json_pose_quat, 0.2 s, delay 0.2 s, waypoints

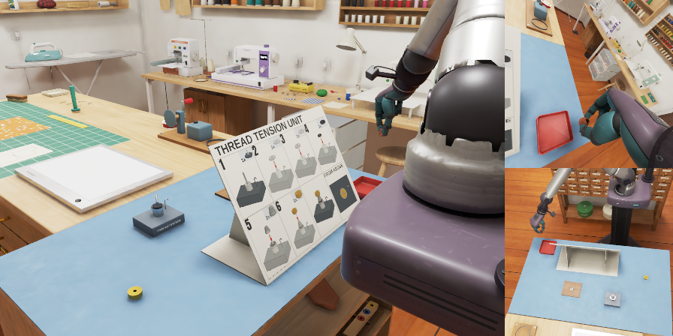R 385 -518 198, 0 1 -100, 74 -67 0, 6, tips 16 31 124, 16 59 126, 7 45 65, -10 42 58, -22 41 52. Base. Camera -49 541 546, 60 -70 -39, -76 -65 -1
{"arm": {"position": [0.385, -0.518, 0.198], "rotation": [0.003, -0.914, -0.405, -0.001], "gripper": 0.006, "thumb": [0.016, 0.031, 0.124], "index": [0.016, 0.059, 0.126], "middle": [0.007, 0.045, 0.065], "ring": [-0.010, 0.042, 0.058], "little": [-0.022, 0.041, 0.052]}, "base": [0.000, 0.000, 0.000]}

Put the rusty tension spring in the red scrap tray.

{"arm": {"position": [0.383, -0.519, 0.091], "rotation": [0.001, -0.914, -0.406, -0.001], "gripper": 0.000, "thumb": [0.016, 0.038, 0.122], "index": [0.016, 0.052, 0.124], "middle": [0.007, 0.044, 0.065], "ring": [-0.011, 0.042, 0.058], "little": [-0.021, 0.041, 0.053]}}
